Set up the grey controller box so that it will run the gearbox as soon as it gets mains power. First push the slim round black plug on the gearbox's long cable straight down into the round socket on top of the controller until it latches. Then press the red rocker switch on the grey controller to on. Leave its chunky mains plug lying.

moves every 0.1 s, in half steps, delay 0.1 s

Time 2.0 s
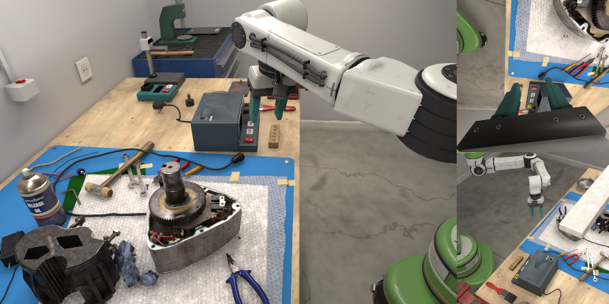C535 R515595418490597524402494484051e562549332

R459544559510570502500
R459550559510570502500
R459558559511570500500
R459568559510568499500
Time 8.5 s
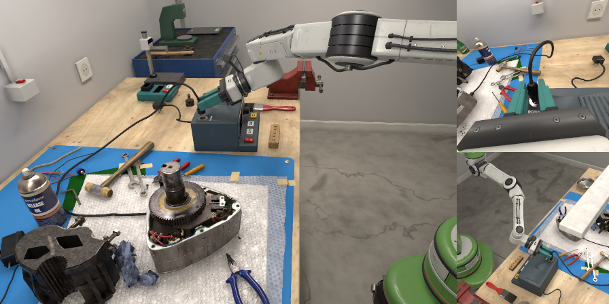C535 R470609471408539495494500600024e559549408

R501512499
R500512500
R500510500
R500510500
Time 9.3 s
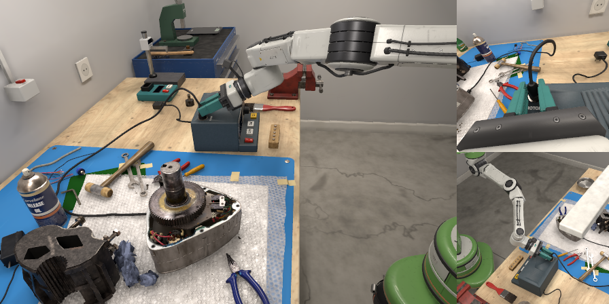C535 R470613471409540494494500600024e559552409

R501520499
R501524499
R503530500
R503534500
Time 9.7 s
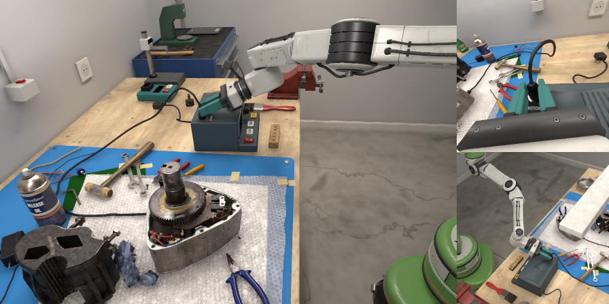C535 R470613471408538494494500600024e559552409

R501538501
R500542500
R497502500500500500500
R500502500500500497500
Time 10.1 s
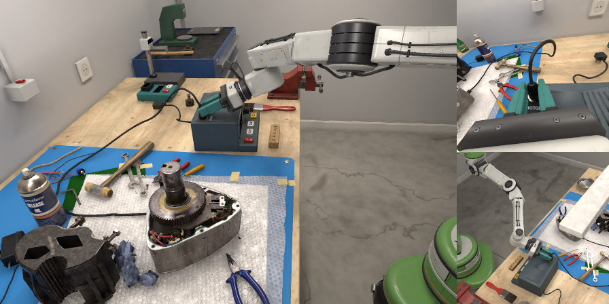C535 R470614471408538494494500600024e559553409

hold
hold
hold
hold
R500502500499500496500
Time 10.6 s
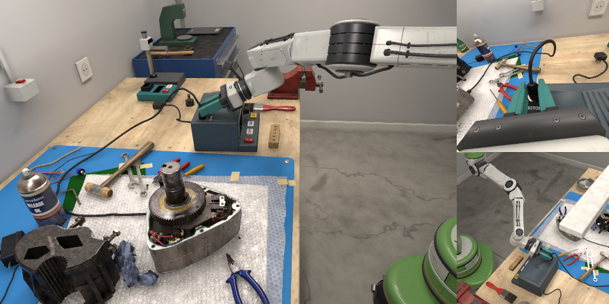C535 R470614471408539494494500600024e559552409

R500500500
R500496500
hold
hold
R500498500500500500500
hold
hold
hold
R500500500500500500515
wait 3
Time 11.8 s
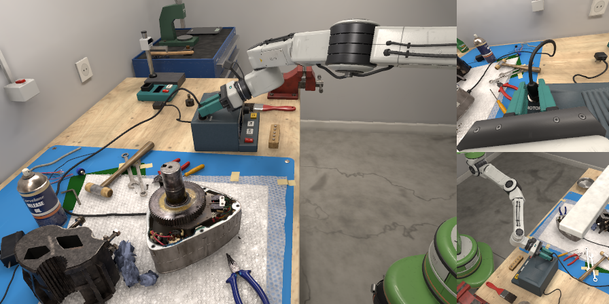C535 R470614471408539494494500600029e559553409

hold
hold
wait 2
R520492501499500496500
R540484502499500493461
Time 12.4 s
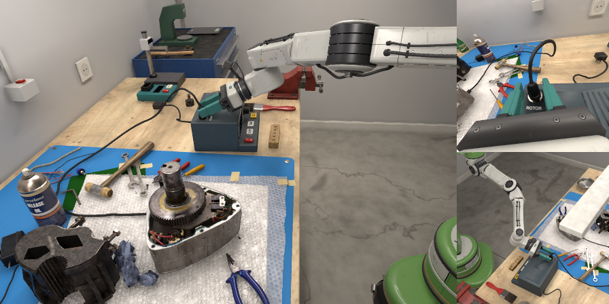C535 R470614471408539494494500600039e559553409

R559478503505492485500
R572480499511480474500
R578484496520468463500
R573490490530460456500e496484490
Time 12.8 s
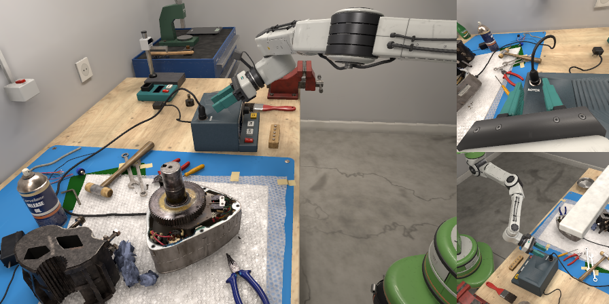C535 R483610471415552489485496599039e558547405

R566496489540456458500e494490481
R560498488544454462500
R557504488548454470500
R551510488552452477500
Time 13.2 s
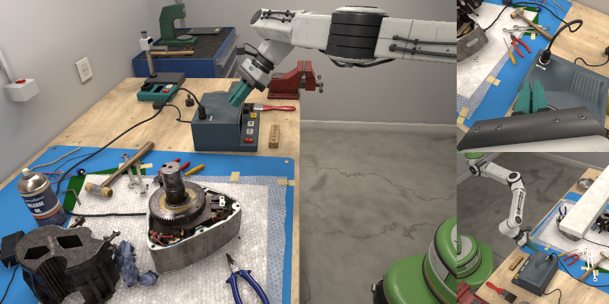C535 R497609468438577485452478585003e557544401

R544524489554450485500
R536536489554450494500
R524548491554450499500
R512556492551450505500e495548450
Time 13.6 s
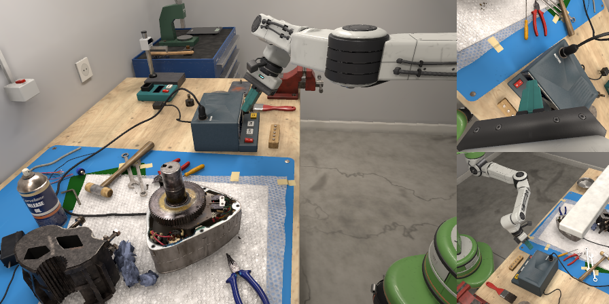C535 R506614466449586498425456549000e554550389

R500566494542456507500e500550470
R494568497532464508500e504550483
R493560498520480507500e505542493
R494548500
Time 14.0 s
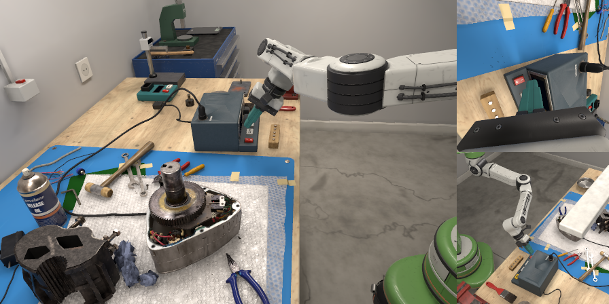C535 R506628465444583506418444511000e553561382

R497526500
hold
R500500500
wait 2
R499502501
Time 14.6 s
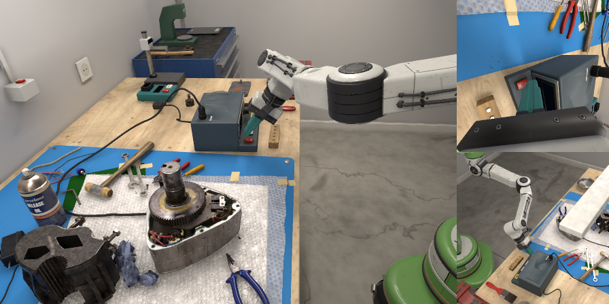C535 R505633465443582507419443510000e554565382

R496508501
R496510501
R496510501
R494508503500498500500
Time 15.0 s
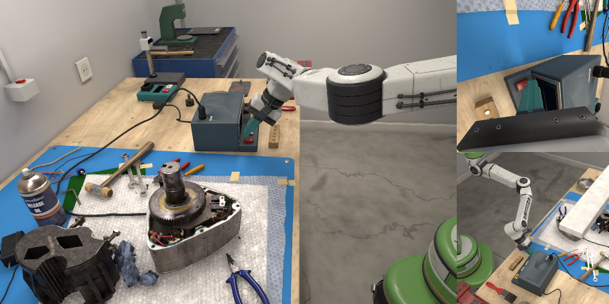C535 R504635465443582507419443510000e554566382

R496510501
R497510500
R499510499
R500510500
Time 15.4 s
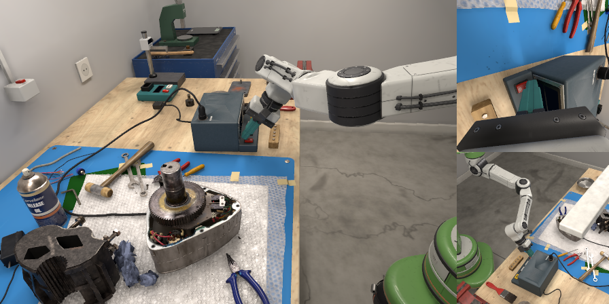C535 R503637465443582506418443510000e554567384

R503512500
R503514500
R503518500
R503522500
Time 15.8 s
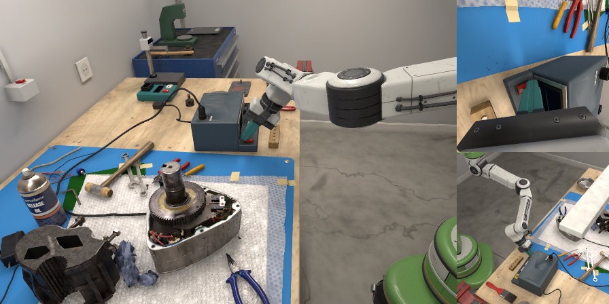C535 R503638466442582506419442509000e555568384

R500500500500500500500
R503498500
hold
R503500500500500497500
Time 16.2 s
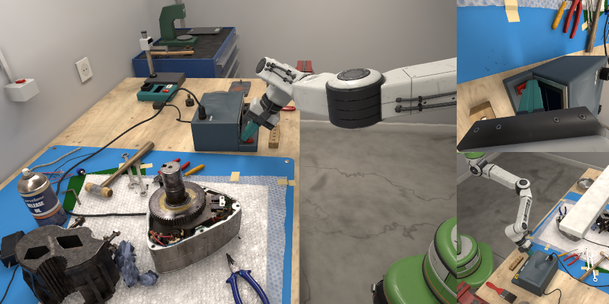C535 R503638466442581506419442509000e555568384

hold
hold
R513476499499502499540
R523448498499502499540
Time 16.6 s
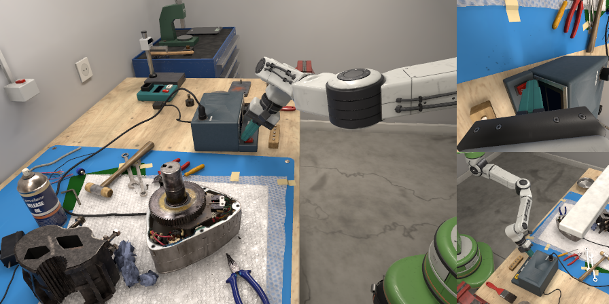C535 R503638465443582506419443509000e555568384

R534424496500500500540
R544418495500498500540e492452480
R551416497500500500540e493448487
R551422494500500500540e495450486
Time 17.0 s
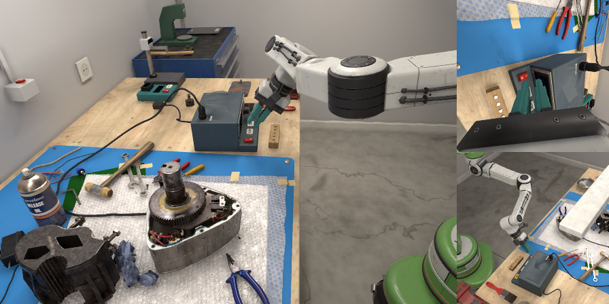C535 R511622465443582507419443510018e553561380

R541440495500500500540
R530458497500500500540
R516480499499500499540
R506494500499500499540
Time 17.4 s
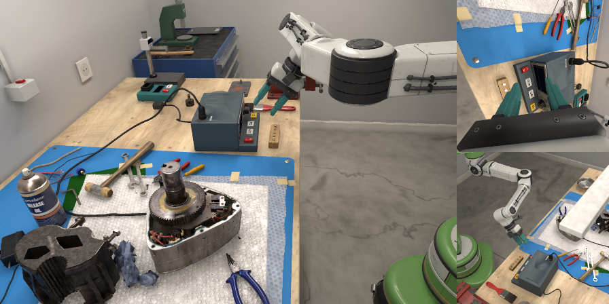C535 R519611464443582507419443510054e553553377

R500500500500500500535
hold
hold
hold
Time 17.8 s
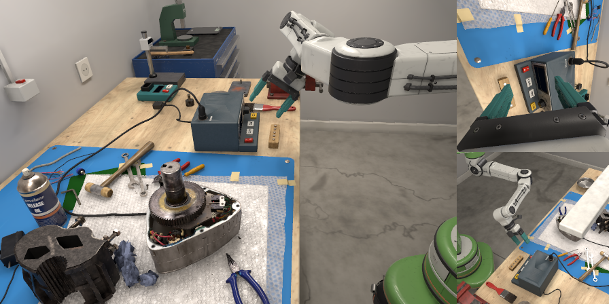C535 R520611464443582507419443510090e553553377

hold
hold
hold
hold
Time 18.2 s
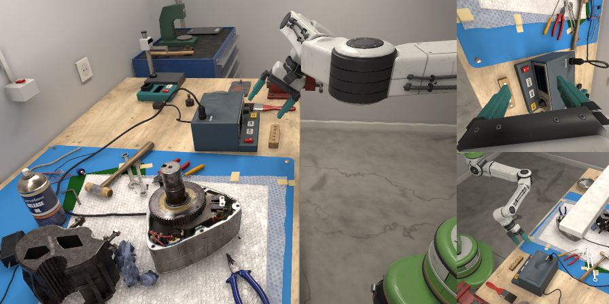C535 R520611464443582507419443510094e553553377

hold
hold
hold
hold
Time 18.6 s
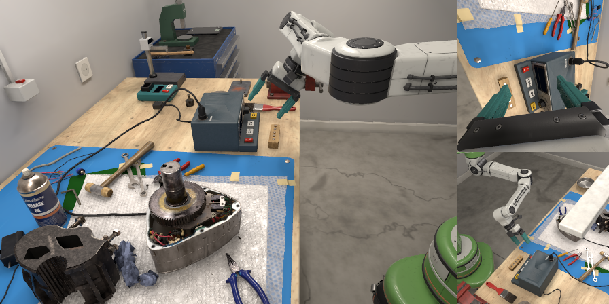C535 R520611464443582507419443510094e553553377

done
